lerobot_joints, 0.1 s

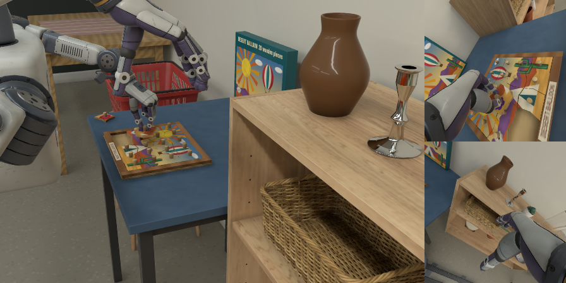R joints 52 132 -3 130 131 -75 27, 278 -332 419, 0 0 -100, 100 0 0, 96, tips 15 -12 123, 21 106 124, 4 106 125, -13 107 122, -28 104 102. L joints 67 95 -82 127 90 -40 -12, 403 330 76, 0 0 -100, -75 66 0, 0, tips 15 -37 125, 16 -59 125, 7 -45 63, -10 -43 56, -22 -42 51. Torso joints 599. Camera 108 -967 624, 34 84 -42, 93 -37 0
{"right_j1.pos": 51.5, "right_j2.pos": 132.0, "right_j3.pos": -3.3, "right_j4.pos": 129.6, "right_j5.pos": 131.0, "right_j6.pos": -75.4, "right_j7.pos": 27.3, "right_grip.pos": 100, "right_thumb_x.pos": 15.0, "right_thumb_y.pos": -12.1, "right_thumb_z.pos": 123.1, "right_index_x.pos": 21.1, "right_index_y.pos": 105.7, "right_index_z.pos": 124.2, "right_middle_x.pos": 3.9, "right_middle_y.pos": 106.3, "right_middle_z.pos": 125.3, "right_ring_x.pos": -12.5, "right_ring_y.pos": 106.7, "right_ring_z.pos": 121.6, "right_little_x.pos": -28.1, "right_little_y.pos": 104.4, "right_little_z.pos": 102.2, "left_j1.pos": 66.7, "left_j2.pos": 94.7, "left_j3.pos": -81.9, "left_j4.pos": 127.1, "left_j5.pos": 89.8, "left_j6.pos": -40.2, "left_j7.pos": -12.4, "left_grip.pos": 0, "left_thumb_x.pos": 15.1, "left_thumb_y.pos": -36.6, "left_thumb_z.pos": 124.5, "left_index_x.pos": 16.0, "left_index_y.pos": -59.3, "left_index_z.pos": 125.3, "left_middle_x.pos": 6.8, "left_middle_y.pos": -44.6, "left_middle_z.pos": 63.0, "left_ring_x.pos": -10.3, "left_ring_y.pos": -42.8, "left_ring_z.pos": 55.8, "left_little_x.pos": -22.0, "left_little_y.pos": -42.0, "left_little_z.pos": 51.0, "t1.pos": 599.4}

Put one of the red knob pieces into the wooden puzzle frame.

{"right_j1.pos": 51.4, "right_j2.pos": 132.0, "right_j3.pos": -3.3, "right_j4.pos": 129.7, "right_j5.pos": 130.9, "right_j6.pos": -75.3, "right_j7.pos": 27.4, "right_grip.pos": 100, "right_thumb_x.pos": 14.9, "right_thumb_y.pos": -12.0, "right_thumb_z.pos": 123.1, "right_index_x.pos": 21.1, "right_index_y.pos": 105.6, "right_index_z.pos": 124.3, "right_middle_x.pos": 3.9, "right_middle_y.pos": 106.3, "right_middle_z.pos": 125.3, "right_ring_x.pos": -12.6, "right_ring_y.pos": 106.7, "right_ring_z.pos": 121.6, "right_little_x.pos": -28.1, "right_little_y.pos": 104.3, "right_little_z.pos": 102.2, "left_j1.pos": 67.0, "left_j2.pos": 105.9, "left_j3.pos": -88.4, "left_j4.pos": 134.5, "left_j5.pos": 78.5, "left_j6.pos": -34.0, "left_j7.pos": 2.5, "left_grip.pos": 0, "left_thumb_x.pos": 16.0, "left_thumb_y.pos": -45.9, "left_thumb_z.pos": 121.8, "left_index_x.pos": 17.6, "left_index_y.pos": -50.8, "left_index_z.pos": 122.5, "left_middle_x.pos": 6.8, "left_middle_y.pos": -44.6, "left_middle_z.pos": 63.0, "left_ring_x.pos": -10.3, "left_ring_y.pos": -43.7, "left_ring_z.pos": 55.4, "left_little_x.pos": -21.6, "left_little_y.pos": -41.9, "left_little_z.pos": 50.9, "t1.pos": 600.1}
